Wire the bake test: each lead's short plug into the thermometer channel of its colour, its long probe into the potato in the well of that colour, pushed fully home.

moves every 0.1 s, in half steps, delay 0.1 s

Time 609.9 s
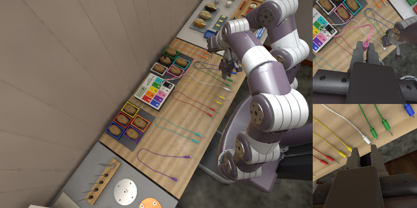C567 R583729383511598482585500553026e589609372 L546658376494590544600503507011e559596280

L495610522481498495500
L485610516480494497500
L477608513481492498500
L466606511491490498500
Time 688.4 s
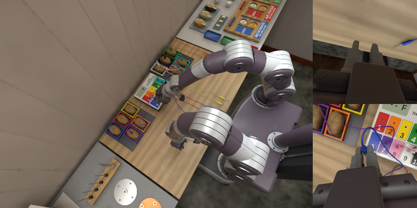C567 R476717343449586503506500600011e557621338 L511729282518598490547500588025e525609275

hold
R491506521503504512500
R481516541505506527500
R490540533506504535500
R501562518507500536500
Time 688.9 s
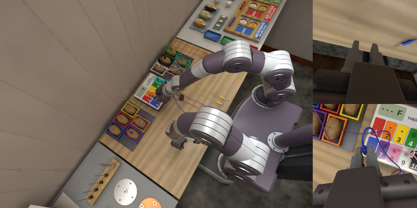C567 R474719347442581506509499600011e556623339 L511729282518598490547500588025e525609275

R505564509508500535500
R506556502506498531500
R502538501504498518500
R492520504
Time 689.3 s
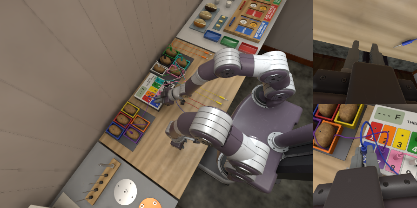C567 R473732350424564509509496600011e551635341 L511729282518598490547500588025e525609275

R482508506500502500500
R479502507500502500500
R486502504
R495506503
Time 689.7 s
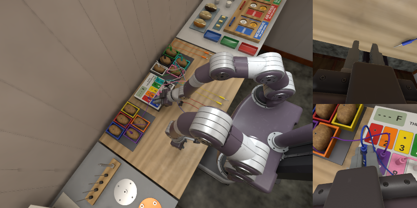C567 R470735351422562510509496599011e548640341 L511729282518598490547500588025e525609275

R502512501
R504518501
R506524499
R506524499
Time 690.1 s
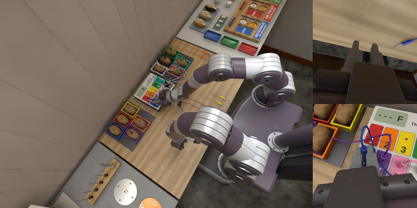C567 R469737351422562510509496600011e547642341 L511729282518598490547500588025e525609275

R507528501
R507534501
R507534501
R507524501
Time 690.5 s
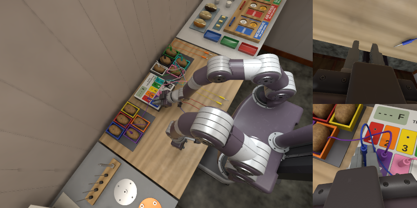C567 R469739351420559510510496599011e546645342 L511729282518598490547500588025e525609275

R504512501
R503500500
R503496500
hold
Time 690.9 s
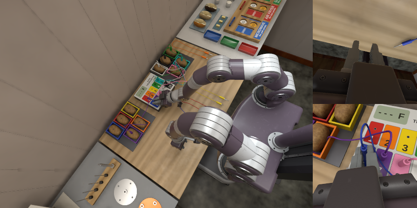C567 R469739351422561509509497600011e547644342 L511729282519598490547500588025e525609275

hold
R503496500502500501514
hold
R503496500500500500500
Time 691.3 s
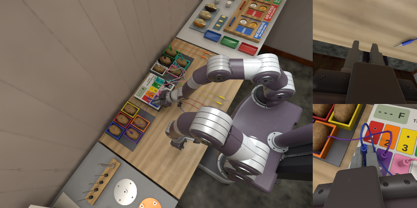C567 R469739351422562510509496599019e547643341 L511729282518598490547500588025e525609275

hold
hold
hold
R504496501
R517478501499500492500
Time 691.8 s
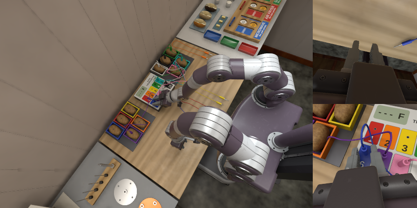C567 R469739351422562510509496599025e547643341 L511729282519598490547500588025e525609275

R534458499497502485500
R557446502497504478500 L503498500
R581444508495504471500 L504498501500502500500
R597450513493506467500 L512492514498510496500
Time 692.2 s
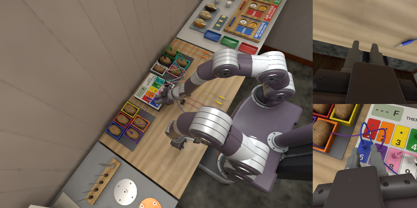C567 R476732352429570510510497599025e552633341 L511729282519598490547500588025e525609275

R607462516493508467500e551426507 L522488530497518495500e505500509
R610474518493510464500 L529494541495526493500
R614484521493512464500 L532500546492532491500
R615492522492512465500 L534504547492532491500
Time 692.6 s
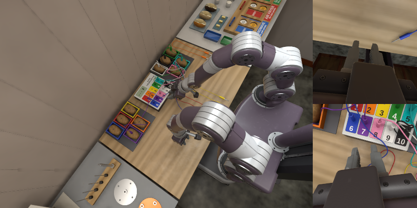C567 R498723355449586509516499599025e564616342 L515728287521597485558501582025e527609280

R617496523492514465500 L536506548492532491500
R614500524490516464500 L537508550492532491500
R611504524490518464500 L537512550492532491500
R608508524490518467500 L537514550492532491500
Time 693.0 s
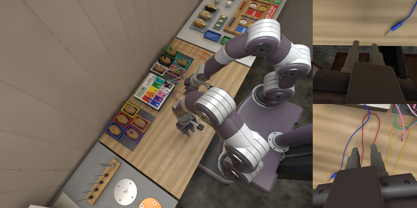C567 R523723359473596507525500597025e573609345 L522729298522594472576502565025e530613291

R605510522489520469500 L538516553489530491500
R601510521488522470500 L539520554488530493500
R596512520488524470500 L539524554488530493500
R592514519488526473500 L534530547491526493500
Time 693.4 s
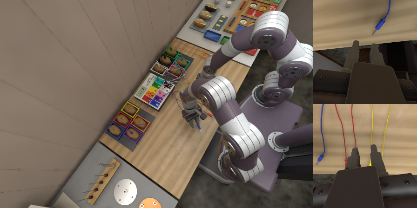C567 R545725364496600501540501592025e578607350 L530733310519589459590502545025e535621305

R586514520489526476500 L527536537491520493500
R574514515489526479500 L516524518494512495500
R560512511491522483500 L506508505498504499500
R535504504495512491500
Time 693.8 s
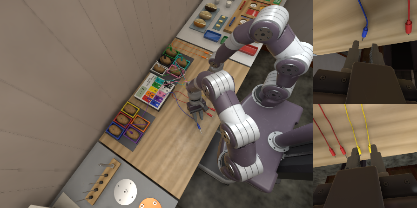C567 R563728369513599490557501582025e579609357 L535739318516585449595500530025e539630315

R514500498498504496500
hold
hold
hold
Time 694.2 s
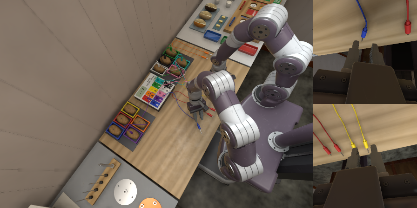C567 R568729369516598487561501579025e580610360 L536740318516585450595500530025e539630315

hold
R500498497 L501498496
hold
hold
hold
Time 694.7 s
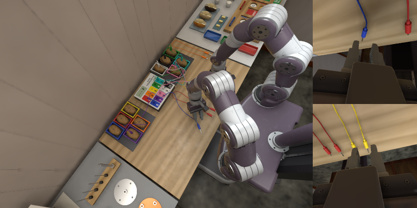C567 R568729369516598487561500579025e580610360 L536740318516585450595500530025e539630315

L505526478491502498500
L509554459484502495500
L507560462484502495500
L505550474485504496500
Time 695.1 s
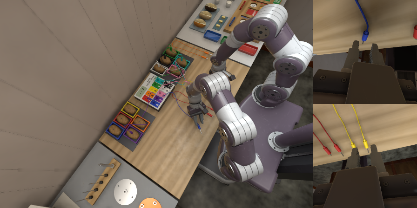C567 R568729369516598487561500579025e580610360 L537747313517580443596500529025e538636318

L504532485
L502516494
hold
hold
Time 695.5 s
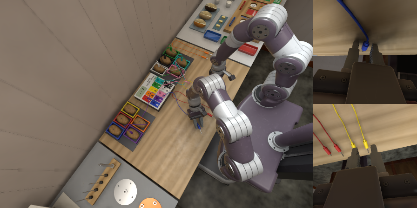C567 R568729369516598487561500579025e580610360 L537753311517577439596500527025e537645321

L501502498500500500475
hold
hold
hold
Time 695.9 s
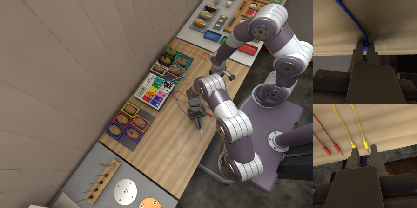C567 R568729369516598487561500579025e580610360 L537753311517577438596500527011e537645322

hold
hold
L493480499508496503500
L489456504516494505500
L487426510519494508500
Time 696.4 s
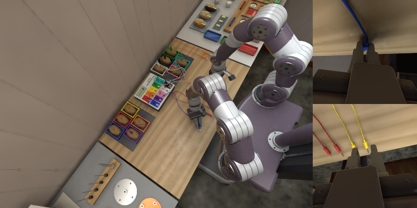C567 R568729369517598487561500579025e580610360 L537752311518578440596500529011e537643320

L489406514519494508500
L491396518521496506500
R499498492 L492394519524496509500
R485496468494500495500 L494392518525496510500
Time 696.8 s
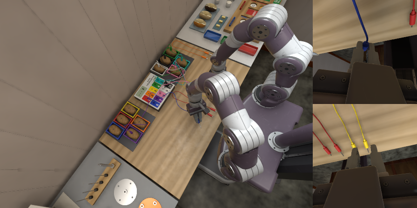C567 R568729369517598487561500579025e580610360 L534730315514589457594501533011e539622309

R471494439487498490500 L496392518528498509500
R462500416484494488500 L496390518531498509500
R456512404484494485500 L498390516533498510500
R454522400485496480500 L499392514534498512500
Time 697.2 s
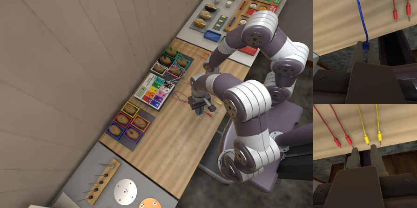C567 R561729355525595479559502581025e573611355 L533707320507598479594500535011e547604289

R456528404485496480500 L497392513534498512500
R464536420486500482500 L496394512534498512500
R473540441491506483500 L494396511534498514500
R488526467 L489396511533496516500
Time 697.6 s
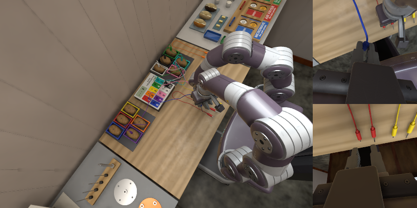C567 R552736337540587471558500581025e558622348 L531684323498600506593500536011e557594267

R499508489 L483396512533494516500
L473398512533492516500
L461402510532488515500
L442408500527480514500
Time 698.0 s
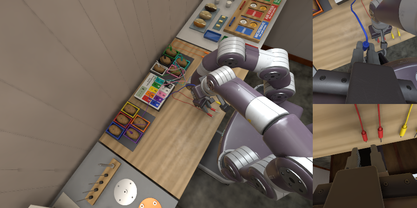C567 R551738334541586469560500580025e554626346 L526661325485594530591501541011e565592249

L427420486522474515500
L419438467516468512500
L417456450510464510500
L418476436505462507500
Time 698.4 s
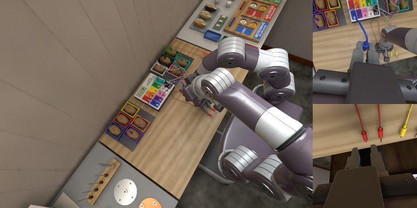C567 R551738334541586469560500580025e554626346 L510645320470587540580501559011e570593244

L421490425502462504500
L428504417499462502500
L436518414495462496500
L447536412492462491500
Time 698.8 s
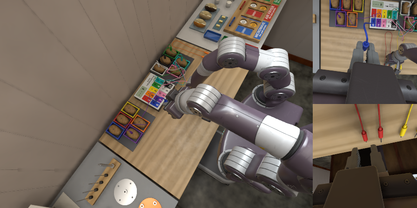C567 R551738334541586469560500580025e554626346 L493644304459585532561500579011e574593246

L456554414488464486500
L468574424486470479500
L478590437485476473500
L483600454487482472500
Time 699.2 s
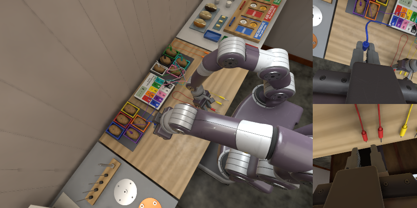C567 R551738334541586469560500580025e554626346 L484657287465592515540500592011e569592251

L482606468488486470500
L479608481488490470500
L475608493490494477500
L468606502496496492500
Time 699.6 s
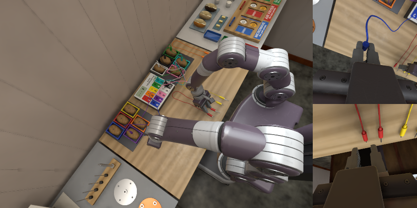C567 R551738334541586469560500580025e554626346 L480677281483598506532500595011e551593258

L460602509502498507500
L448592518504500514500
L435578525504500514500
L420564531504500514500
